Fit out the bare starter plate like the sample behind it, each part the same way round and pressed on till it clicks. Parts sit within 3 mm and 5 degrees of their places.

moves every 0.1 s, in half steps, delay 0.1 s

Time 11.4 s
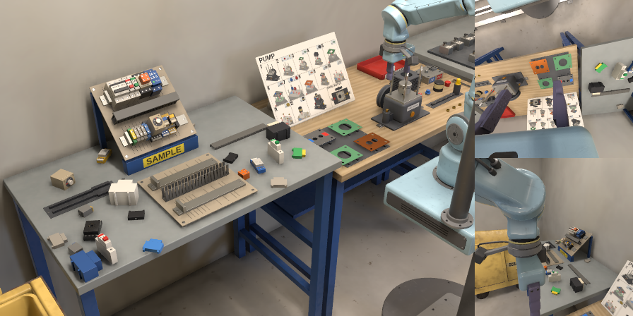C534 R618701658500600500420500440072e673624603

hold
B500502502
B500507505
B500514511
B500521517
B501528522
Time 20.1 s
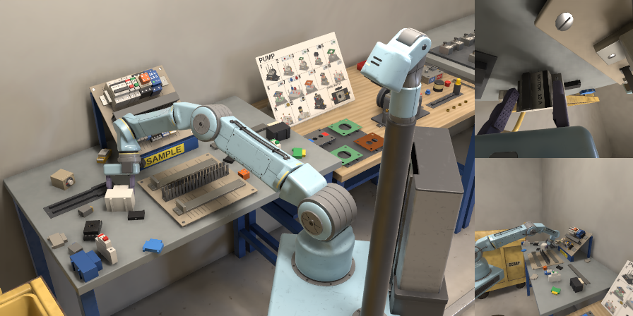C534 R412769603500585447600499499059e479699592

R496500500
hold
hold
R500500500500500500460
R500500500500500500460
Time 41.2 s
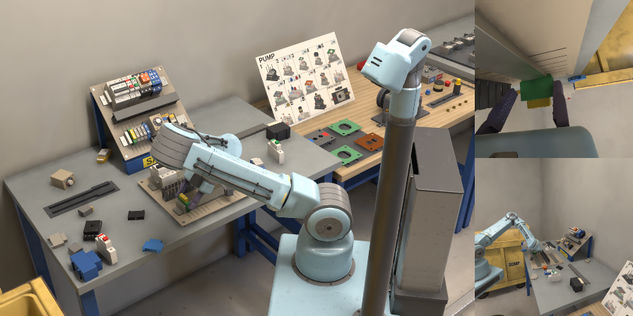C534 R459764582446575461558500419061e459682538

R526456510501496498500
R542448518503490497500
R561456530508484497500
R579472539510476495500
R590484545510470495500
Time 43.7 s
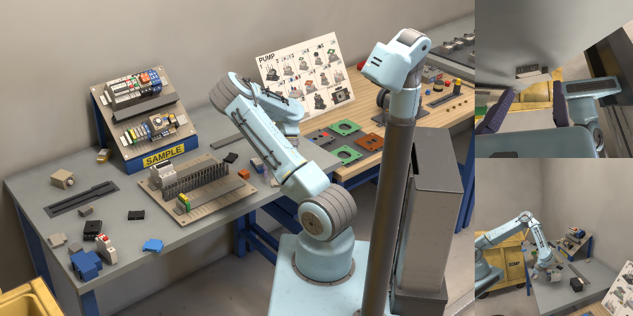C534 R536767619498585447600500496066e493678593

R503528497501498498500
R502526494501498498500
R498516495
R494506498
hold
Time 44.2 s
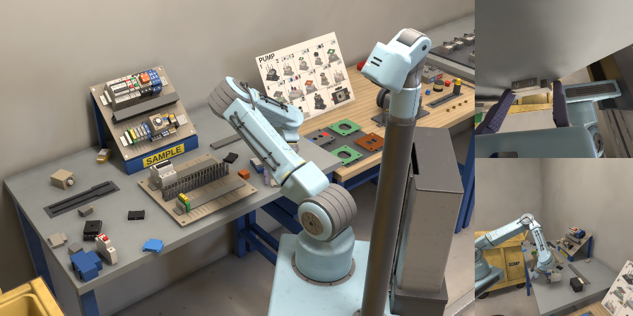C534 R536772618499584447600499498065e492682595

hold
R496504499500500500460
R496504500500500500460
R496504499499500497460
R498504499499500497460
R498504499500500500490
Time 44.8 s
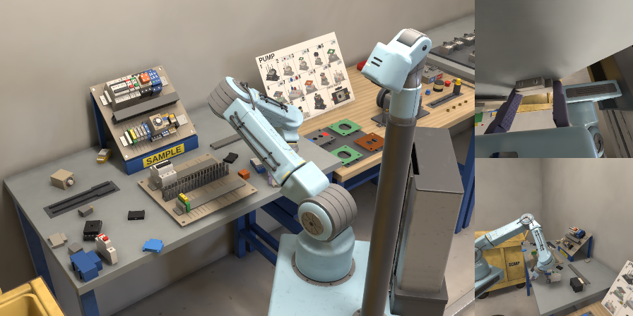C534 R536772618499584446600499498051e491682595

R498504499500500500490
R496488499500498500490
R493460497499496504500
R483434494500490511500
R473420492501482520500
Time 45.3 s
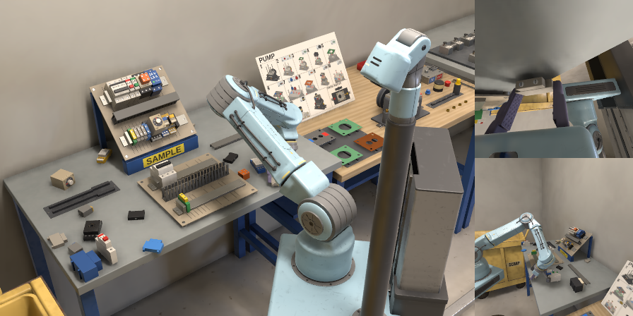C534 R535768618499584446600501499050e492679593

R463428490501478526500
R459448489502476529500
R457470488502476529500
R457482490503476531500
R459492491503476531500
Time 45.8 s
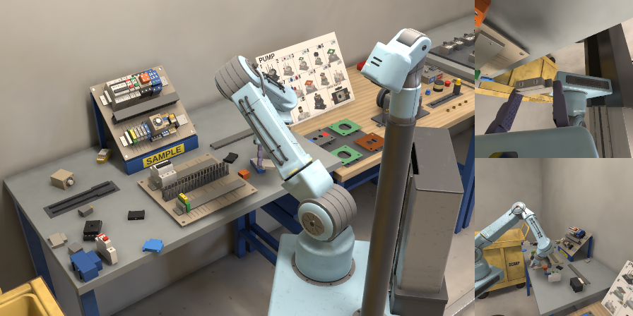C534 R525752615490584447595524519050e498661584

R459498489504476529500
R459502489506476528500
R457504488506476530500
R457506488506478530500
R459506491508478529500
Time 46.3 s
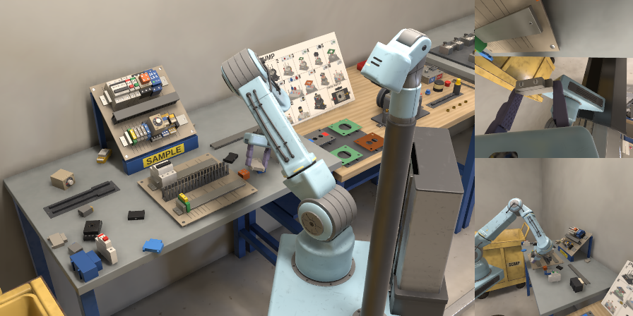C534 R514752612479582446578547541050e502656581

R459504491510476530500
R459504489508478529500
R459506489508478529500
R459506489510478530500
R457504488512478530500
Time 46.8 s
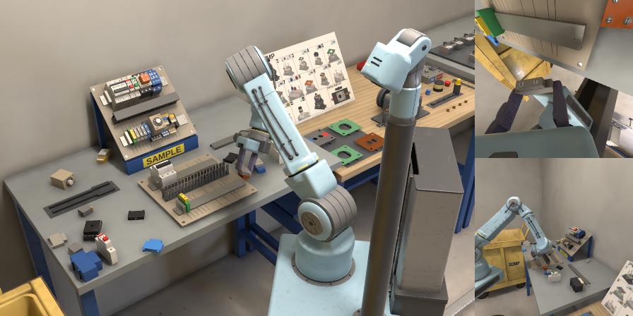C534 R501753608467578447549562561050e505654581

R459504491512478530500
R459504491513478528500
R459506489513480528500
R458504486513480528500
R459504489513478528500
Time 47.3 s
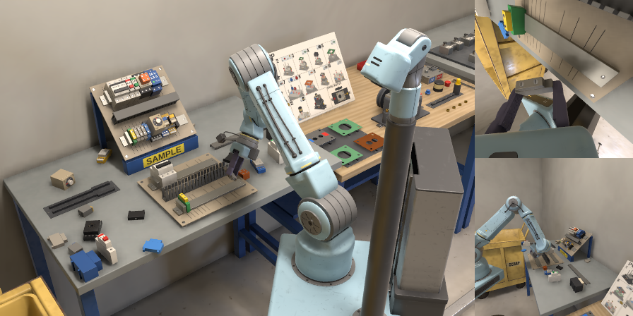C534 R491755605458574448520564574050e507653581

R459504491515478529500
R460506491515480529500
R459506489517482530500
R459504489517482528500
R459504489517482528500
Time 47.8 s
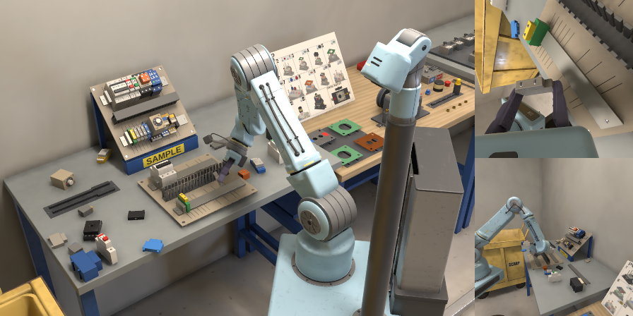C534 R480756602448568448487554583050e508654582

R459504489517482528500
R459506489519482529500
R459506489519482529500
R459506491519482529500
R459504491520484527500
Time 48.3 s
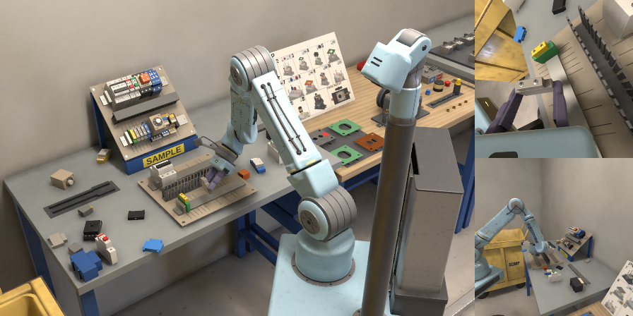C534 R469758599440562449461532586050e507655584

R459504489520484527500
R459506489520484527500
R463512490517488523500
R472522489513492518500
R482524491507496509500
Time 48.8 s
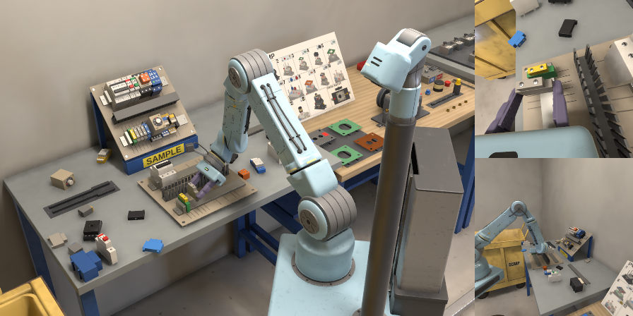C534 R457760596432554450443505582050e506659587

hold
hold
R500500500
hold
R496502499500498500500
R491504495502496501500
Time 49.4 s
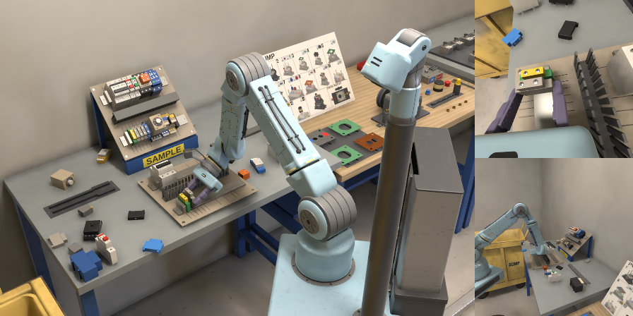C534 R455763595431553451442500581050e505661588

R488508491
R493510495
R498512499
R496514499
R495518496
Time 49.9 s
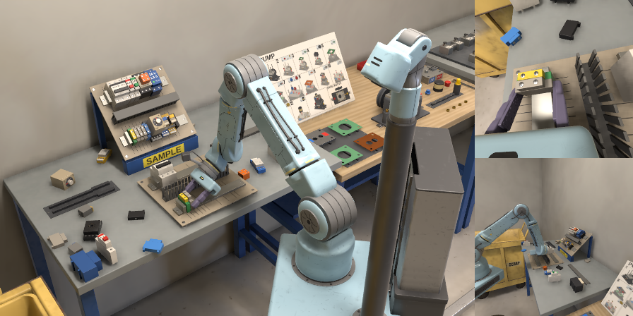C534 R454765594432553450440499580050e503663589

R491526495
R491530495
hold
R493520495
R496506499
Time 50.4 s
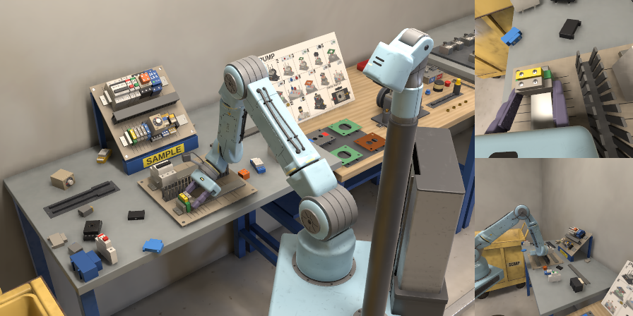C534 R454765594432552449440501580050e503664590

R500498500
hold
hold
R498498499503500499511
hold
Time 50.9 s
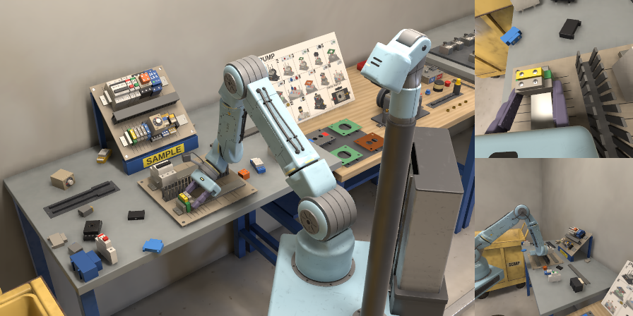C534 R454765594432552449440500580050e503664590

hold
hold
R502496501
R507480509
R513462516
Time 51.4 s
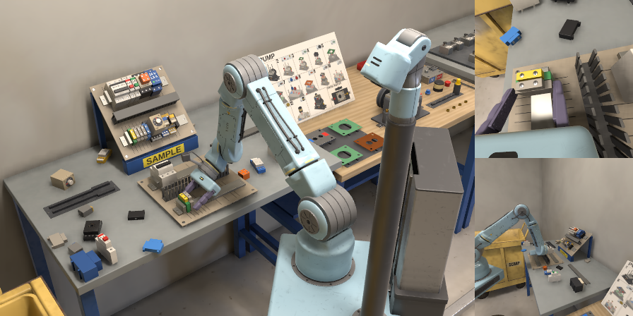C534 R454765594432553450440500580061e503663589

R507444509504500495500
R492438493509500488500
R466448466515498482500
R443460448519498477500
R430476437521498474500
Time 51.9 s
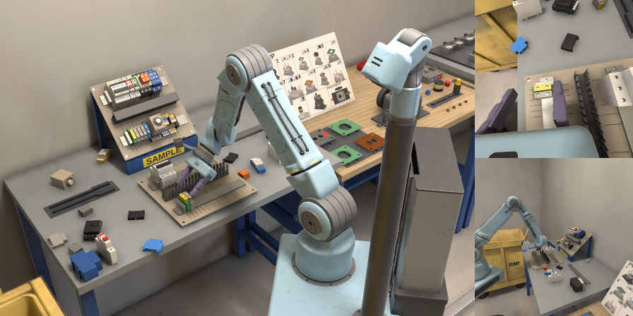C534 R450750591438564454440499580061e505651577

R430486437523498472497
R426494436524498471500
R428500436523500472500
R430504437521498472500
R428504436521498472500
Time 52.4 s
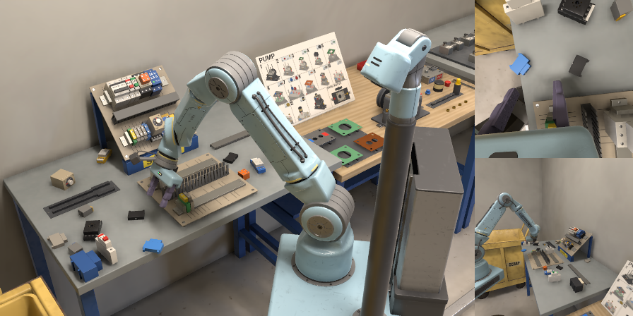C534 R431748574458586470438497578058e494645551

R430506437521498472500
R433508438521498474500
R438510444520500475500
R439510447517500477500
R443512448517498477500
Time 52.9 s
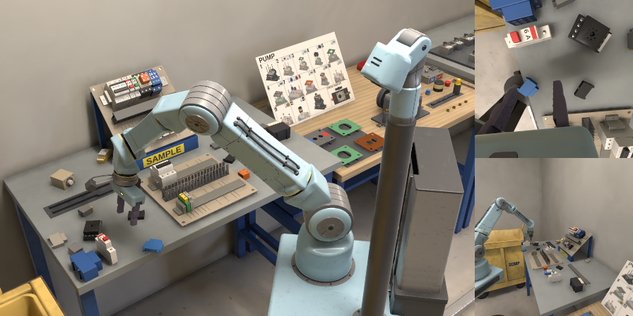C534 R413750557482598488435498576058e480652528

R446514452517498479500
R454512459513498482500
R465510469510498485500
R481506482
R492502493503500497500
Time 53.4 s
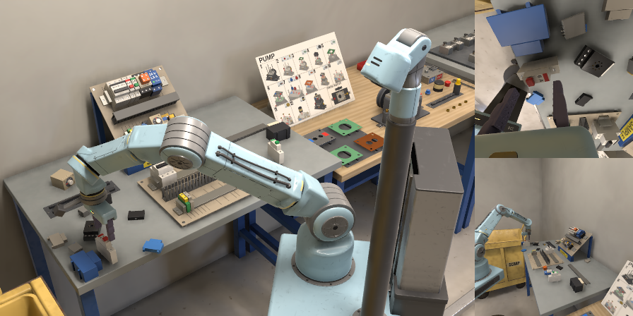C534 R400753546500600500434500575058e468667513

hold
hold
R501516498
R501532498498500499500
R501540498
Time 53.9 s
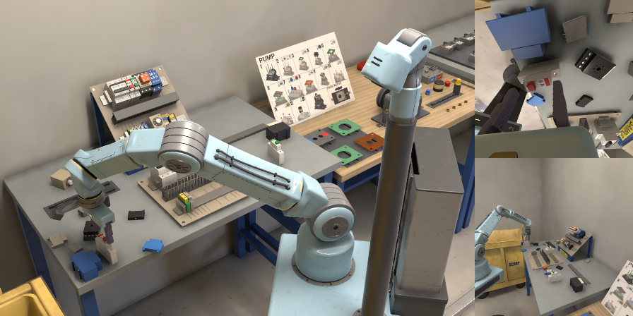C534 R400755545500600501434500575058e467668513

R501536498
R504522495
R504508495
hold
hold
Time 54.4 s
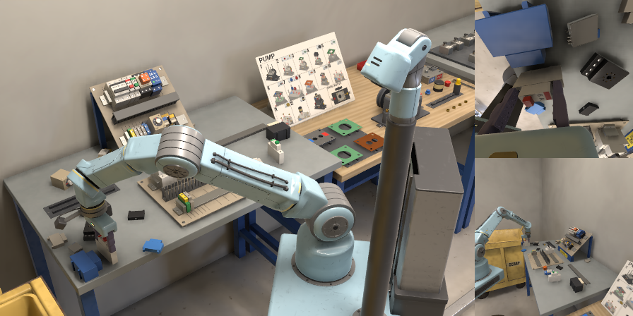C534 R401761545501600500434500575058e465671513

R500500500501500498460
R500500500501500498460
R498500499500500500460
R500500500500500500460
R500500500500500500490
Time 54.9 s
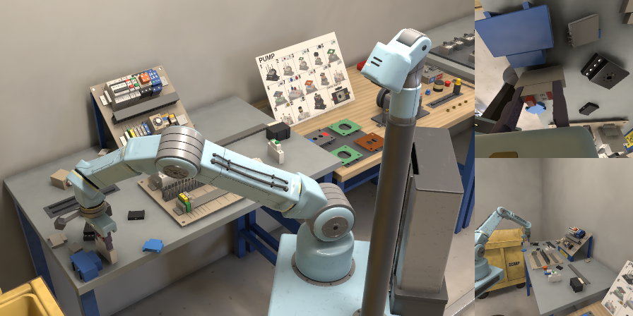C534 R401761545501600501434500575044e465671512

R500500500500500500490
R500496500500500500490
R502474505
R505446510
R512424524
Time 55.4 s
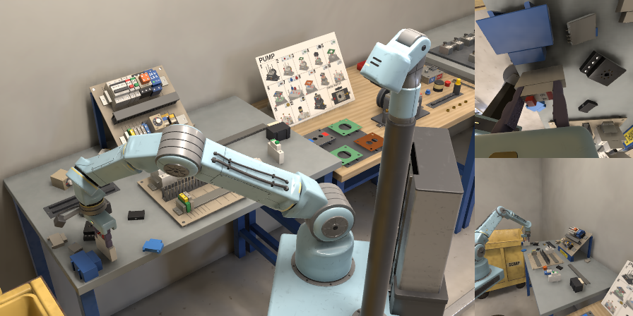C534 R401757545501600501434500575044e466670512

R519414539
R527422557500502500500
R535436571
R540458581500502500500
R545472590500504500500
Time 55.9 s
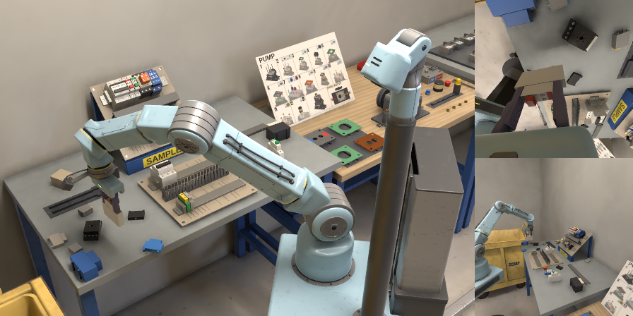C534 R408738559501600501435500576044e473659519

R546482594500504500500
R546486592500504500500
R546486592
R544486592500502500500
R546484594500504500500
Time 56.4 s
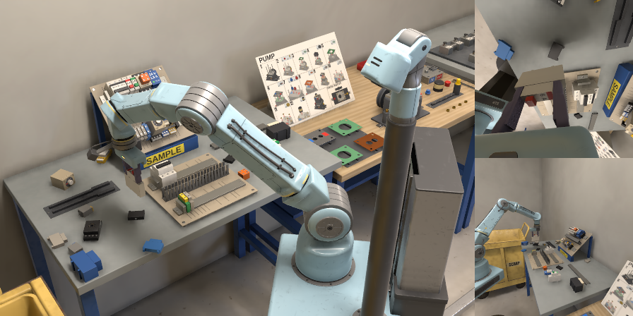C534 R420733585501600501437500578044e478655532

R546484594500504500500
R546484594500504500500
R546486594
R546484592500502500500
R544488592500504500500
